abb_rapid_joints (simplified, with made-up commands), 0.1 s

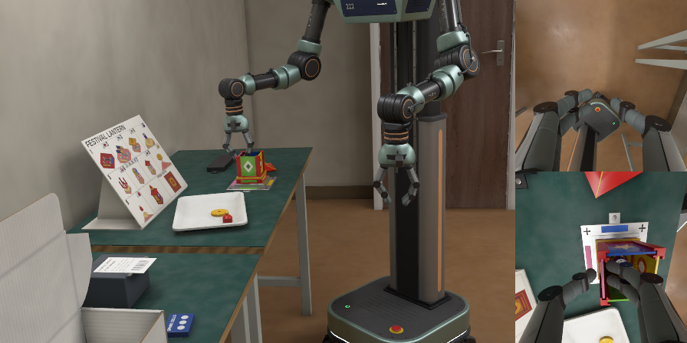R joints 10 9 78 10 -90 -133, 464 -294 103, -3 2 -100, -66 75 4, 13, tips 0 -15 146, 12 15 147, -12 15 146. L joints 10 21 72 20 -83 126, 461 395 94, 1 0 -100, 68 -74 0, 26, tips 0 22 146, 12 -20 146, -12 -20 146. Torso joints 917. Base. Camera 1592 1356 583, -57 -78 -26, -80 60 -7
T_ROB_R: MoveAbsJ [10.0,8.5,77.8,9.5,-89.6,-133.0], v10, fine, tool0;
T_ROB_R: g_MoveTo 13.2;
T_ROB_R: Set_thumb [0.0,-15.1,145.8];
T_ROB_R: Set_index [11.5,15.0,146.7];
T_ROB_R: Set_middle [-11.5,15.3,146.4];
T_ROB_L: MoveAbsJ [9.7,20.5,72.2,20.3,-82.5,126.5], v10, fine, tool0;
T_ROB_L: g_MoveTo 25.6;
T_ROB_L: Set_thumb [0.0,22.2,145.6];
T_ROB_L: Set_index [11.5,-20.5,146.5];
T_ROB_L: Set_middle [-11.5,-20.5,146.5];
Set_torso [916.9];
Set_base [0.0,0.0,0.0];

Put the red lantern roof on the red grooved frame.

T_ROB_R: g_MoveTo 15.9;
T_ROB_R: Set_thumb [0.0,-17.0,145.7];
T_ROB_R: Set_index [11.5,15.7,146.5];
T_ROB_R: Set_middle [-11.5,15.5,146.1];
T_ROB_L: g_MoveTo 26.1;
T_ROB_L: Set_thumb [0.0,22.5,145.6];
T_ROB_L: Set_index [11.5,-20.8,146.6];
T_ROB_L: Set_middle [-11.5,-20.8,146.6];
Set_base [-0.1,0.0,0.0];
